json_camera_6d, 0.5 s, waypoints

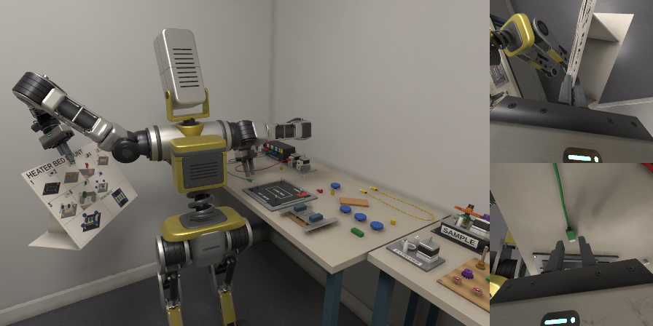R 25 50 1481, 20 97 16, 64 -25 72, 28. L -656 -12 1127, 47 88 6, -86 44 26, 3. Base. Camera 573, 0 -95 -32
{"right": {"position": [0.025, 0.050, 1.481], "rotation": [-0.738, 0.048, 0.673, 0.643, -0.252, 0.723], "gripper": 0.028}, "left": {"position": [-0.656, -0.012, 1.127], "rotation": [-0.200, 0.174, -0.964, -0.862, 0.437, 0.258], "gripper": 0.003}, "base": [0.000, 0.000, 0.000]}

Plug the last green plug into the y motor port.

{"right": {"position": [0.025, 0.077, 1.490], "rotation": [-0.747, 0.046, 0.663, 0.633, -0.255, 0.731], "gripper": 0.028}, "left": {"position": [-0.656, -0.013, 1.127], "rotation": [-0.202, 0.171, -0.964, -0.859, 0.441, 0.259], "gripper": 0.000}, "base": [0.000, 0.000, 0.000]}
